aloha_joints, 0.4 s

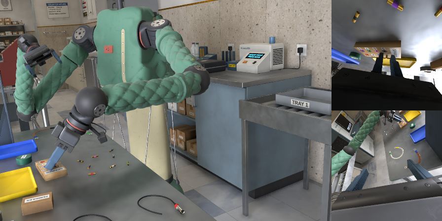R joints 33 31 -18 138 -109 83 25, 599 -73 248, 35 79 -51, 73 -57 -37, 110. L joints 64 39 -58 65 -89 64 138, 1037 317 34, 35 -53 -77, 84 55 0, 20. Torso joints 650. Camera 1652 966 374, -88 -41 -25, -40 91 -7
[1.120, 0.684, -1.004, 1.140, -1.557, 1.116, 2.404, 0.18, 0.570, 0.537, -0.313, 2.404, -1.908, 1.447, 0.437, 1.00, 0.650]

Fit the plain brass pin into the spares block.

[1.136, 0.715, -0.998, 1.182, -1.553, 1.138, 2.426, 0.34, 0.570, 0.538, -0.313, 2.405, -1.908, 1.447, 0.438, 1.00, 0.650]
